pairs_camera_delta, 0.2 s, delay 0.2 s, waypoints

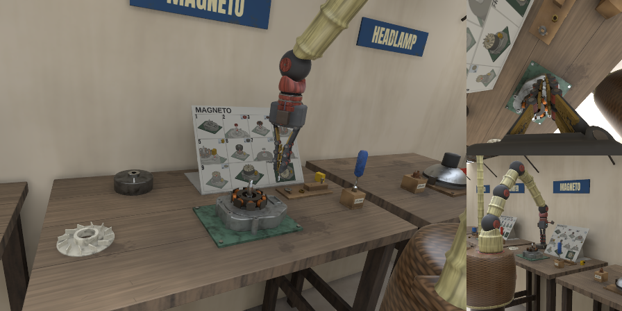R 137 27 831, -9 95 31, 87 23 -44, 6. Base. Camera 405, 10 -95 -30

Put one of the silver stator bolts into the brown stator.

position x=-58 y=+6 z=-62 rotation rx=-1.2 ry=+7.8 rz=+3.2 grip=-6 | base forward=+0 left=+0 turn_left=+0.0
